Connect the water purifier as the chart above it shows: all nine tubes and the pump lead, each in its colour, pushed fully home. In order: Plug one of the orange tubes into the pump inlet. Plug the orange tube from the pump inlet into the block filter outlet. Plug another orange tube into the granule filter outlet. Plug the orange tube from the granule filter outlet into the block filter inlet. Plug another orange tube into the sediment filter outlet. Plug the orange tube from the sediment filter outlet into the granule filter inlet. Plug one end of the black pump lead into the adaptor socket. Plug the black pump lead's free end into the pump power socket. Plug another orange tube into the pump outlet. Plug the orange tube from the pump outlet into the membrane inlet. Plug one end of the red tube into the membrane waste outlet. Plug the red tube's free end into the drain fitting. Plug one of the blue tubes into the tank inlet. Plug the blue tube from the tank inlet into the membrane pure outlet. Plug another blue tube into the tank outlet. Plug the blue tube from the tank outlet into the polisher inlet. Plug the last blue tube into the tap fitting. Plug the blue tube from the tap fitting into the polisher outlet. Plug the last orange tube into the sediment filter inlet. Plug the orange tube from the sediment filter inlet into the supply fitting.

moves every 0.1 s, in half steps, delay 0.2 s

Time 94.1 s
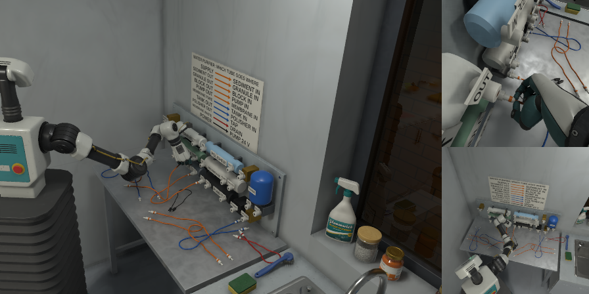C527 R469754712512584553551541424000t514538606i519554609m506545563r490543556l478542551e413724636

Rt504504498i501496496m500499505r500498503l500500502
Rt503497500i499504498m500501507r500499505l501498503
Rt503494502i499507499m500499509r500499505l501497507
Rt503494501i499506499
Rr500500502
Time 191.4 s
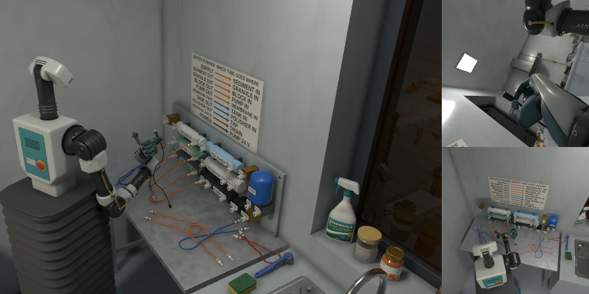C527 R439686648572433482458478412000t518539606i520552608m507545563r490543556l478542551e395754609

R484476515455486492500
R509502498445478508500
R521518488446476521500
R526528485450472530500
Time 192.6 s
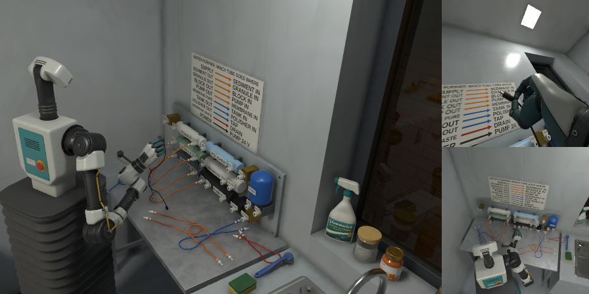C527 R451699648570488570535420451000t518539606i520552607m507545563r490543556l478542551e397748553

R549554484522512558500
R544548487531518556500
R543542489533522554500
R550536486532524552500
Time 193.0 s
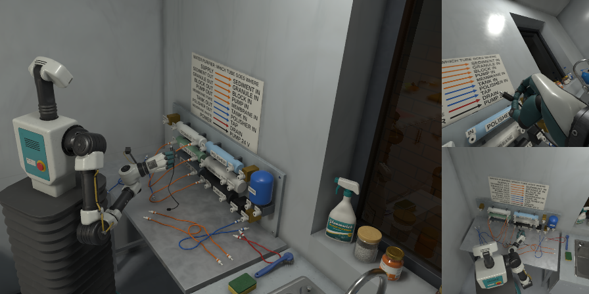C527 R464713644574510566563453438000t518539606i520552607m507545563r490543556l478542551e388751559

R554538485528526551500
R553554483515528552500
R551572480501526553500t501512493
R556580477481518549500
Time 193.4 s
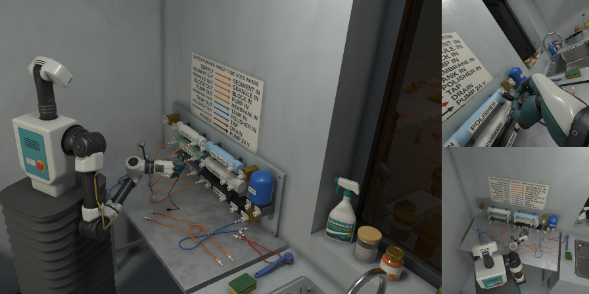C527 R474722640578526557562486423000t518539607i520552607m507545563r490543556l478542551e390755573

R565582473466510544500
R566584469459504540500
R559586466457500536500
R551590464462496535500
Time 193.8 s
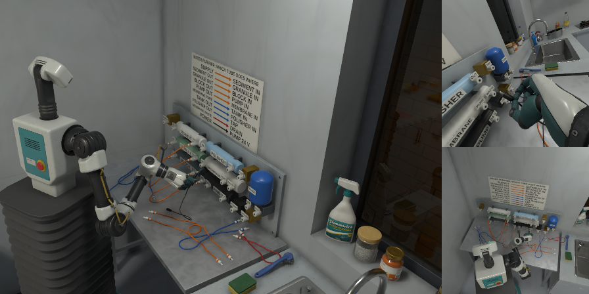C527 R487742634568560542559489420000t518539606i520552607m507545563r490543556l478542551e409751569

R547592465466496534500
R546594467473498531500
R549596472481502533500
R563584491493510531500
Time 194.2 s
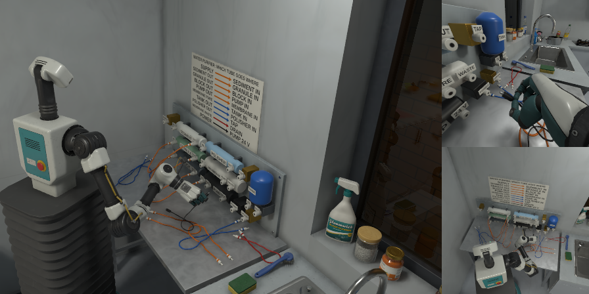C527 R497763626550583526564485425000t518539606i520552607m507545563r490543556l478542551e420744563

R575564514505516526500
R566538527508516518500
R545514528508512510500
R530502523505508505500
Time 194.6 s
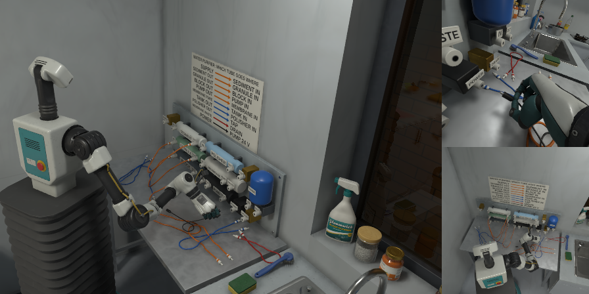C527 R511779626535591522559497419000t518539606i520552607m507545563r490543556l478542551e428743574

R519498516t501510495i501491495
R510496510t501506497i501494497
R505496505500500498500i500495497
Rt500506497
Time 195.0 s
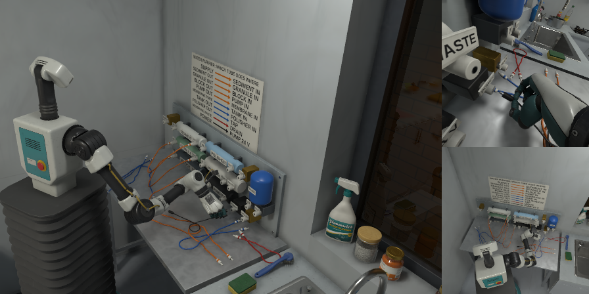C527 R516780630533592523556500417000t518539607i521552608m507545563r490543556l478542551e431743581

hold
hold
hold
hold
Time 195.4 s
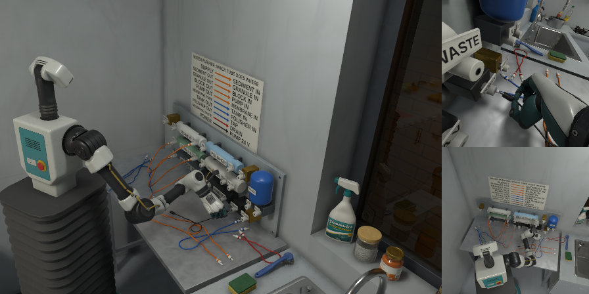C527 R517780630534591523556500417000t517539607i519552608m507545563r490543556l478542551e431743582

R498496500
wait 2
R502504500
R505512503
R507510506
R508500508
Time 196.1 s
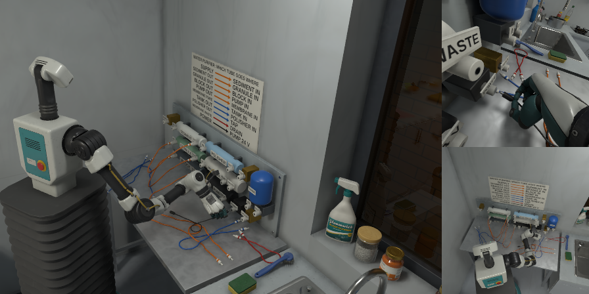C527 R518781630534591523556500417000t517539607i519552608m507545563r490543556l478542551e430743583

R508494508
R508492508
R507494504
R505494503
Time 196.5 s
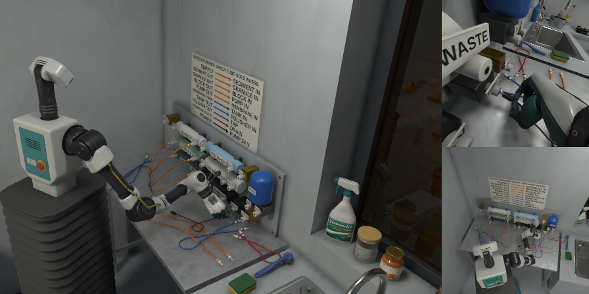C527 R520782632533592523556500417000t517538607i519552608m507545563r490543556l478542551e431743585

Rt501507496i501494497
R503494505t501508495i501492496
Rt501509494i502492495
Rt501511493i502491494
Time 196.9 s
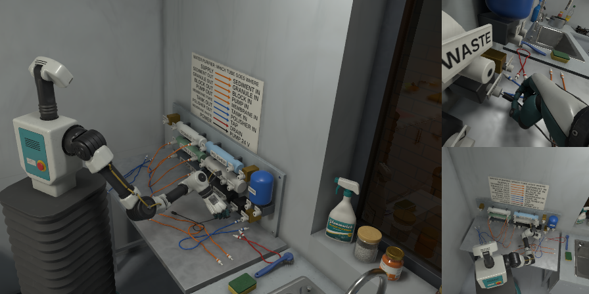C527 R520782632533592523556500417000t517538607i519552608m507545563r490543556l478542551e431742586

Ri502490494
Rt502512492
Rt502512493i502489493
R502490502
R500488502
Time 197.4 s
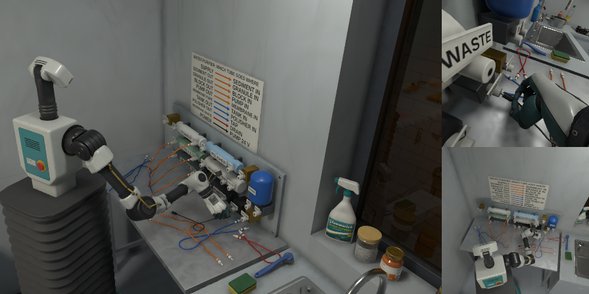C527 R520782632533592523556500417000t518539607i519552608m507545563r490543556l478542551e431742586

R500486502
R500484502
R502482502
R502482502
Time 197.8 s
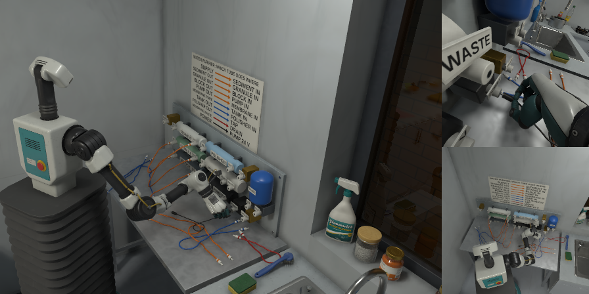C527 R520780632533591523556500417000t518539607i519552608m507545563r490543556l478542551e432742585

R503488503
R505494505
R505492507
R500488508
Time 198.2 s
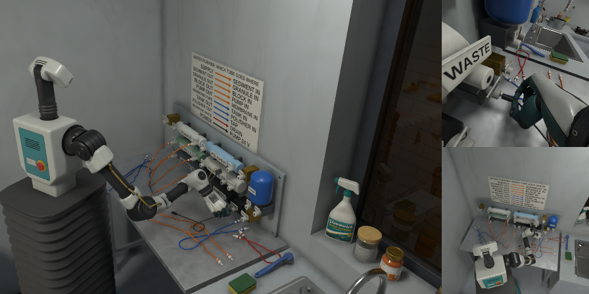C527 R520779631533592523556500417000t517539607i519552608m507545563r490543556l478542551e432742585

hold
R503494505
hold
R503496505
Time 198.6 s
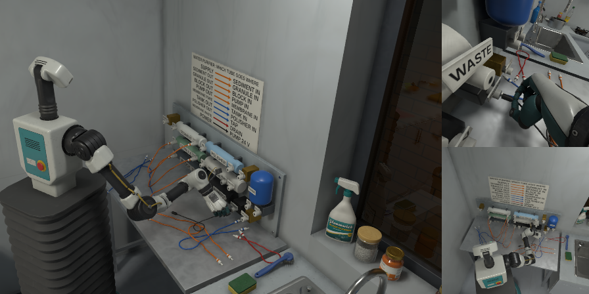C527 R520779632533592522556500417000t517539607i519552608m507545563r490543556l478542551e432742586

hold
hold
R501494504
R502494502
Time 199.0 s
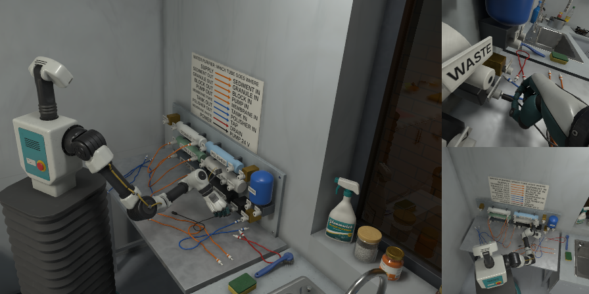C527 R520779632533591523556500417000t518539607i519552608m507545563r490543556l478542551e432742586

R503496505
R503498507
R504496511
R503494513
R505488515
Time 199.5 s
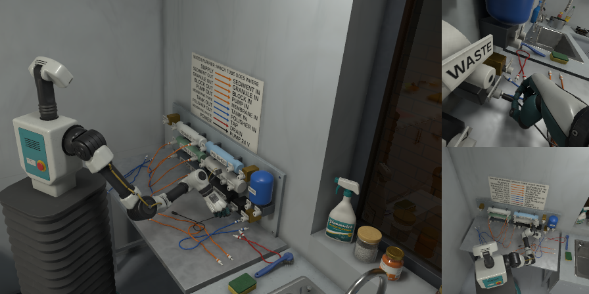C527 R520780632533592523556500417000t517539607i519552608m507545563r490543556l478542551e432742586

R509484514
R514484511
R518486510
R522490511
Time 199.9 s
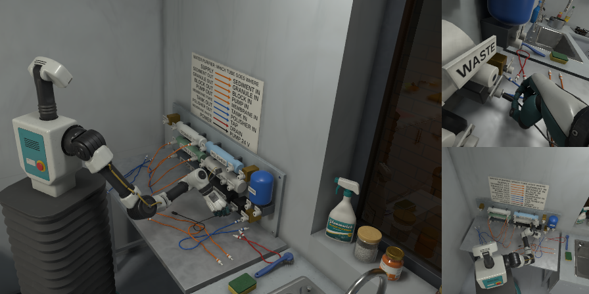C527 R520779633533592522556500417000t517539607i519552608m507545563r490543556l478542551e432742588

R524494513
R519498516
R514494519
R514494521
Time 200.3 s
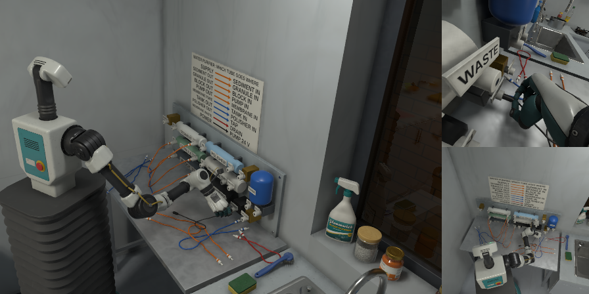C527 R522779633533592522556500417000t517539607i519552608m507545563r490543556l478542551e433741589

R512492521
R505490513
R501490504
R498490500
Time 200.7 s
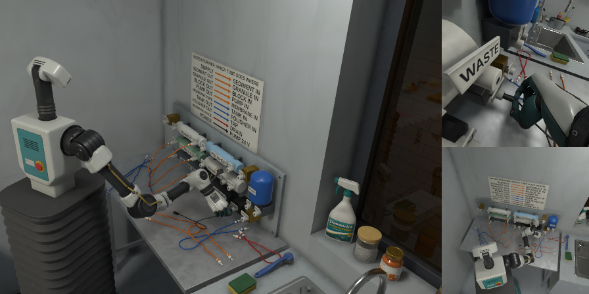C527 R522779633533592522556500417000t517540606i519553608m507545563r490543556l478542551e432742589

R496490501
hold
hold
R503492505
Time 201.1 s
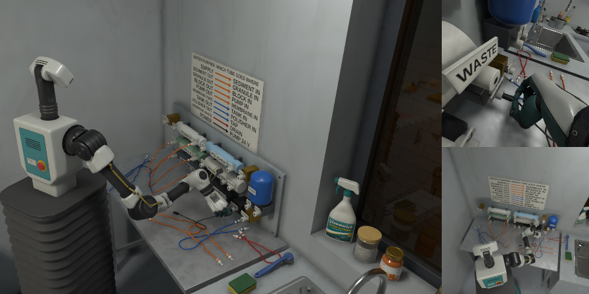C527 R521779633533591523556500417000t517539607i519553608m507545563r490543556l478542551e432742587

R507492508
hold
hold
hold
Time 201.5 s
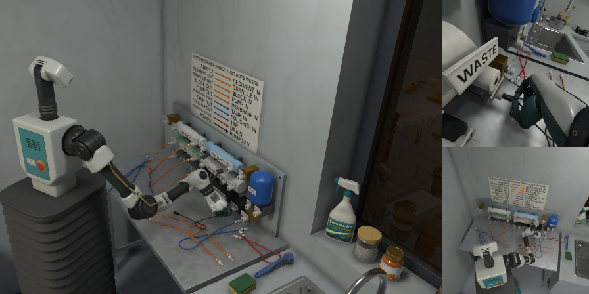C527 R521779633533592523556500417000t517539607i519552608m507545563r490543556l478542551e433742588

Rt502510494i502490494m500500501r500500501
Rt501503497i500498497m500499505r500499502l500499501
Rt501495500i500506499m500499506r500499505l501499504
Rt501493501i499509500m500499509r500498505l501498505
Rt501493501i499508500r500499504
Rt500496500i499505501m500500505
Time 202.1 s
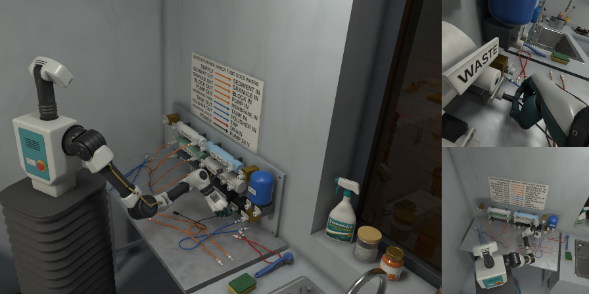C527 R522779633534591523556500417000t517537606i519556607m507544568r490542560l478541554e433741588

Rt500499499i500501500r500500502l500500502
Rr500500502
R491488496500498498500i500499500r500500502l500500502
R482476490499494494500r500500502
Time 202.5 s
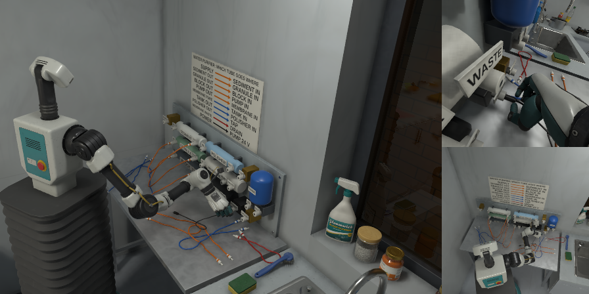C527 R522779634534591523556500417006t517532606i518562608m507543574r490541563l478540557e433741588

R467464481497492493500
R453460471497494495500r500499501l501500501
R449468470500498500500
R455486474501504504500
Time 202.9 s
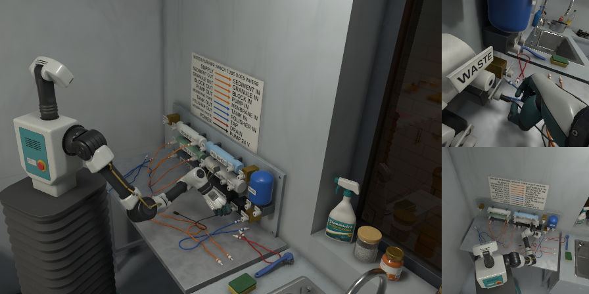C527 R518774631536590523560497420006t517532606i518562608m507543574r490541565l478539559e432741578

R469496483501508506500
R481500492501506506500
R492500498501504504500
R496498499
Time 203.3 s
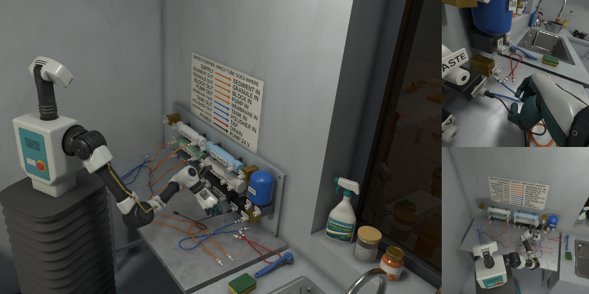C527 R510771626535591523557499418006t517532606i518562608m507543574r490540566l479539560e431740571

hold
hold
hold
B499498500
B495491500
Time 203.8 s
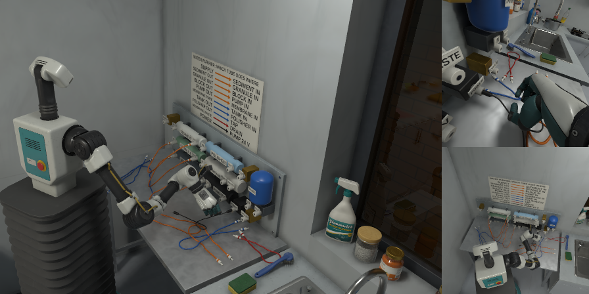C527 R509771625534591523556500417006t517532606i518562608m507543574r490540566l479539560e431740571

B491483500
B487476500
B485472500
B484471500
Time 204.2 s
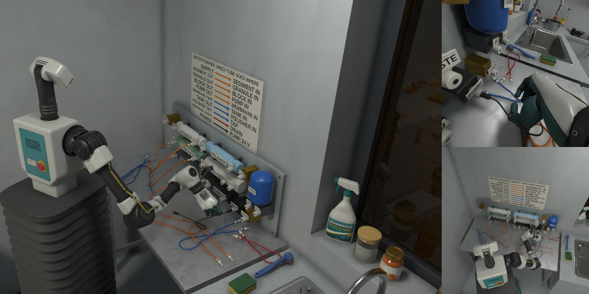C527 R512771621534591522556500417006t517532606i518562608m507543574r490540566l479539560e436740564

B486473500
B489479500
B493488500
hold
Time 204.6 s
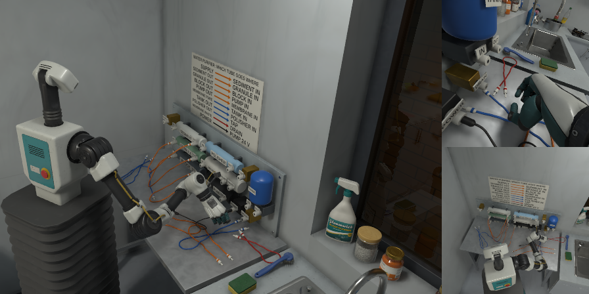C527 R520772609533591523556500417006t517532606i518562608m507543574r490540566l479539560e443740554

hold
hold
hold
hold
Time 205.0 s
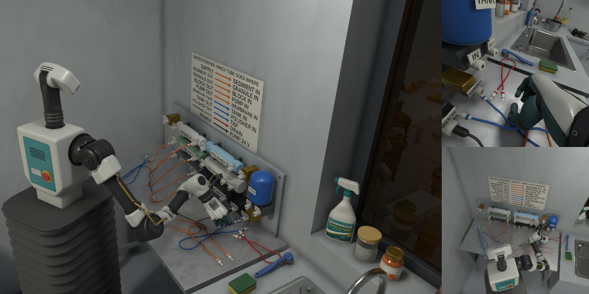C527 R520771608534591523556500417006t517532606i518562608m507543574r490540566l479539560e443740553

hold
hold
hold
hold
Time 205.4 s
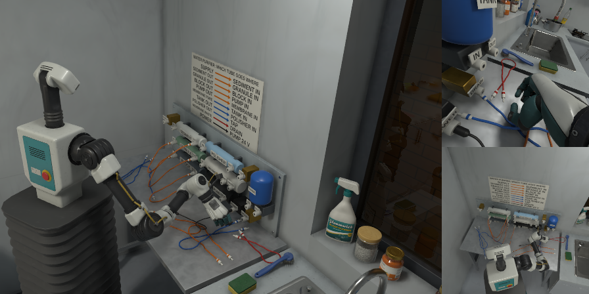C527 R521772607533591523556500417006t517532606i518562608m507543574r490540566l479539560e443740553

hold
R495496503497488503500
R490498506492474507500
R481498512490458508500
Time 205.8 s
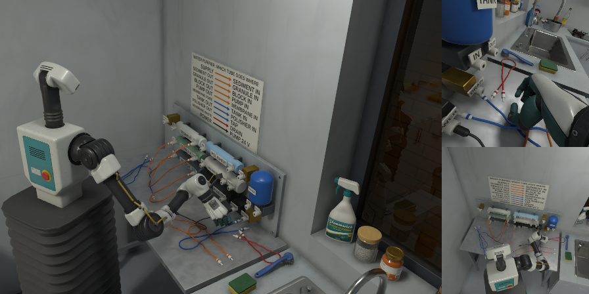C527 R521771608533592523557500418006t517532606i518562608m507543574r490540566l479539560e444739552

R472498516490446510500
R465498521489440512500
R461498526489440514500
R459498530489440512500
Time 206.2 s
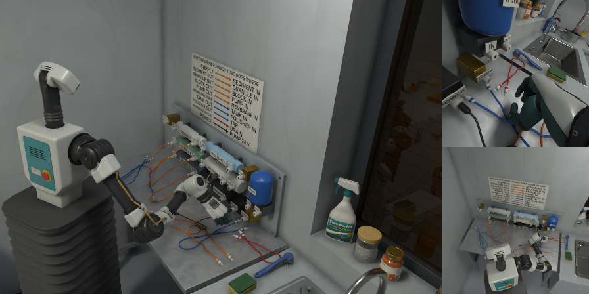C527 R515772611516596524584500446006t517532606i518562608m507543574r490540566l479539560e445735543

R456498531489440512500
R454500531489440512500
R454500533494440511500
R452502534496438509500
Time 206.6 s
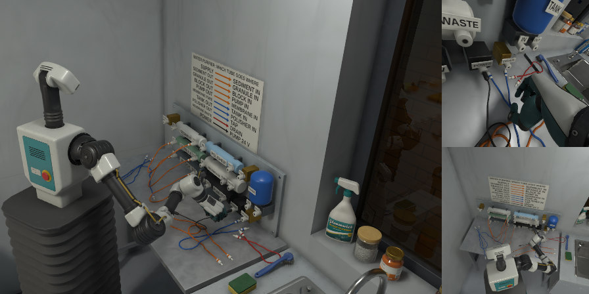C527 R506772616499598520598504482006t517532606i518562608m507543574r490540566l479539560e448728536

R449502536498438510500
R447504538502440511500
R444504541506440510500
R440506542512440509500
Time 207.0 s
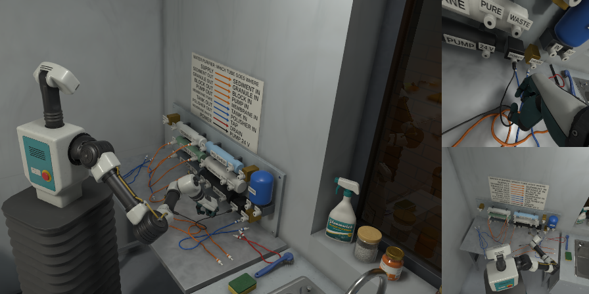C527 R495773623485598513596511527006t517532606i518562608m507543574r490540566l479539560e451723533

R437508546518442510500
R437510544525446509500
R444510541527454508500
R456512531525466506500
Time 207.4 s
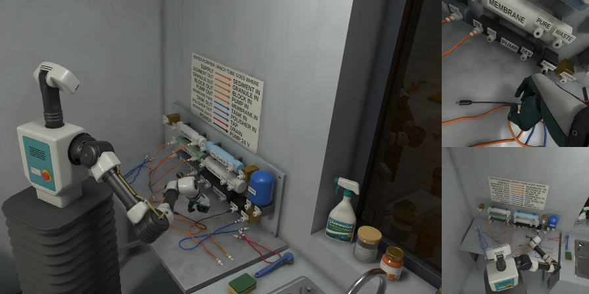C527 R480775633471595514571511570006t517532606i518562608m507543574r490540566l479539560e451722532

R468512524521476505500
R481510514514486503500
R490506508508494502500
R495502503504498501500
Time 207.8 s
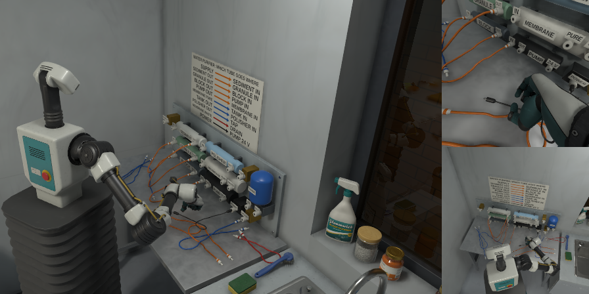C527 R473778638465591521556502583006t517532606i518562608m507543574r490540566l479539560e448726532

hold
hold
hold
hold
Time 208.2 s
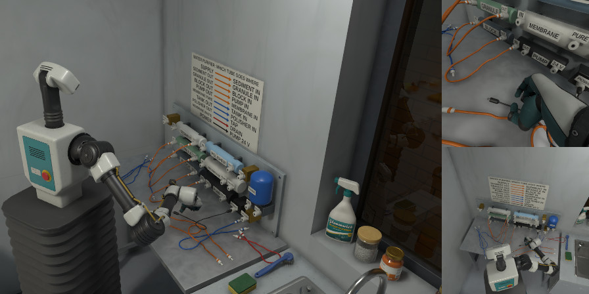C527 R473779638464591523554500584006t517532606i518562608m507543574r490540566l479539560e448726532

R500498502
R499500504
hold
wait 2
R488506510500498500500
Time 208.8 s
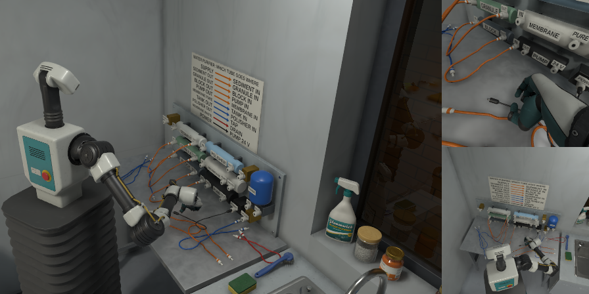C527 R473779638464591523554500584006t517532606i518562608m507543574r490540566l479539560e447726532

R476516517500494500500
R468526526500492498500
R465534527500490498500
R471540522500490500500
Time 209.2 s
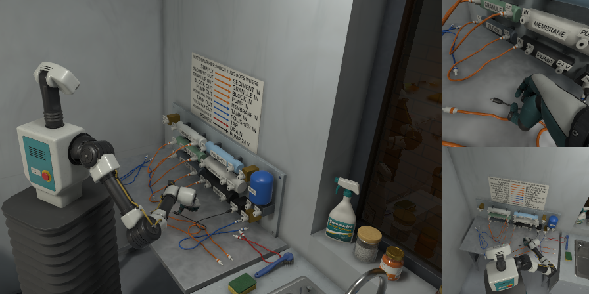C527 R469783641464591522551500586006t517532606i518562608m507543574r490540566l479539560e441735536

R479540514500494500500
R488532508500496500500
R493522503
R498510502
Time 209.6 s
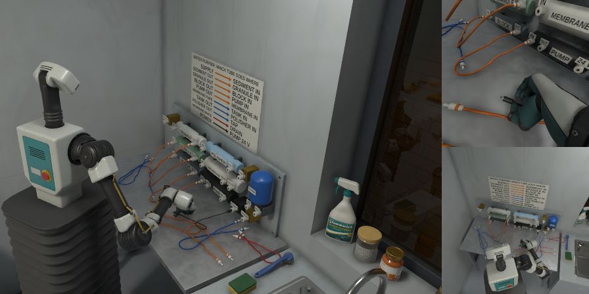C527 R464792645462591520546500589006t517532606i518562608m507543574r490540566l479539560e433743543

hold
hold
Rt500505500i501495500
hold
Ri501495500
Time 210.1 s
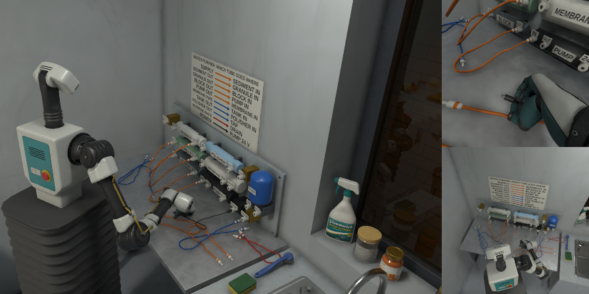C527 R464792644462591520546500589006t518532606i518562608m507543574r490540566l479539560e432744543

Ri500495500
Rt499500499i500498499
Rt500505497i501494497m500500498r500500498l500500498
Rt500510494i502490494m500500497r500500497
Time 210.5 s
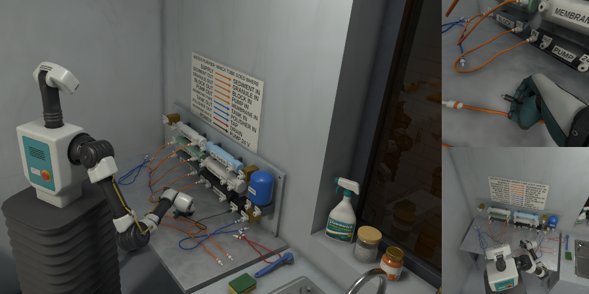C527 R464792644462591520546500589000t518534607i519556609m507543574r490540566l479539560e432744543

Rt501512494i502490494m500500497r500500497l501500497
Ri502489494m500500497r500500497
R498494502m500500497r500500497l501500498
R498486502m500500497r500500497l500500498
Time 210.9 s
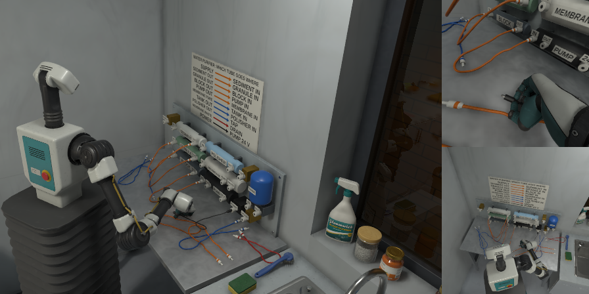C527 R464792644462591520546500589000t518534606i520555608m507544571r490540562l479539556e432744543

R500478502t500509496i500493496m500500497r500500497l500500498
R500472500t500505498i499496498m500500497r500501497l500500498
R498470500t500504499i500497499m500500497l500501498
R496470501i501496498m500500497r500501498l500501498
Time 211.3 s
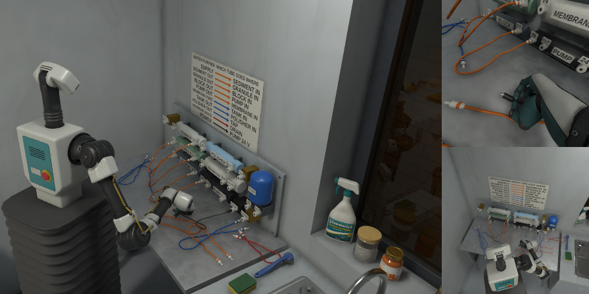C527 R464789645463591520546500589000t518537606i519552607m507544567r490540559l479540554e434742542

R498476502t501505498r500501498
R500482502m500501498l500501499
R500490502
Rr499502499l500501499
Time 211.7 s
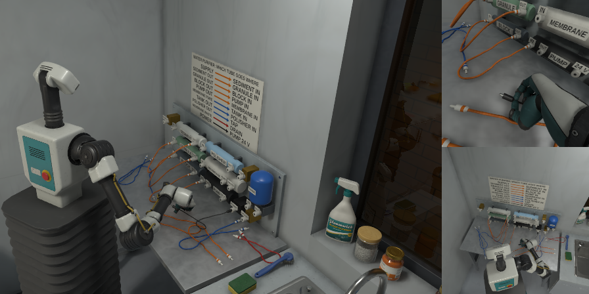C527 R464784644463591520547500589000t518537606i519552607m507544564r490541557l478541552e436740540

hold
hold
R500474502499500496500
R502448500495504493500
R513430499489520494500
